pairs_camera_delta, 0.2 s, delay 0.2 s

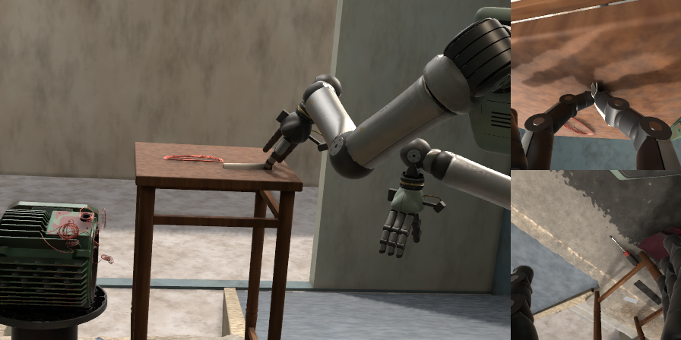R 377 186 1984, -8 97 22, -59 14 -80, 126, tips 0 -75 145, 23 74 147, 0 74 147, -23 74 147. L 35 -19 1975, -59 76 28, -13 25 -96, 0, tips 0 9 145, 23 -89 140, 0 -8 146, -23 -89 140. Camera 1064, 8 -97 -22

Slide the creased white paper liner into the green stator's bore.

R: position x=+0 y=+0 z=+0 rotation rx=+0.1 ry=+0.0 rz=+0.0 | L: position x=-8 y=-20 z=-24 rotation rx=+0.4 ry=-1.1 rz=+1.0 thumb thumb_x=+0 thumb_y=-11 thumb_z=-5 index index_x=+0 index_y=+8 index_z=+4 middle middle_x=+0 middle_y=+16 middle_z=-7 ring ring_x=+0 ring_y=+8 ring_z=+4
